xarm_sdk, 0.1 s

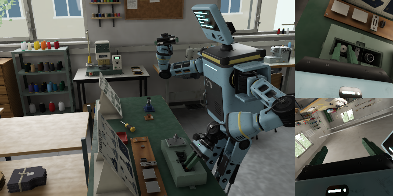R 367 -47 1433, 20 98 6, -97 19 13, 110. L 368 422 923, 64 7 -76, 10 -99 0, 20. Base. Camera 701 1368 1619, -14 -93 -34, -99 16 -2
right.set_servo_cartesian([367.3, -47.3, 1432.8, 63.8, 81.8, 142.5])
right.set_gripper_position(848)
left.set_servo_cartesian([368.0, 422.2, 922.5, -180.0, -40.1, 5.9])
left.set_gripper_position(158)
base.move(0.0, 0.0, 0.0)

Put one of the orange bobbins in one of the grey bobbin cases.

right.set_servo_cartesian([366.8, -47.4, 1433.2, 63.7, 81.8, 142.5])
left.set_servo_cartesian([368.0, 422.3, 916.5, -180.0, -40.1, 5.9])
left.set_gripper_position(113)
base.move(0.0, 0.2, 0.0)
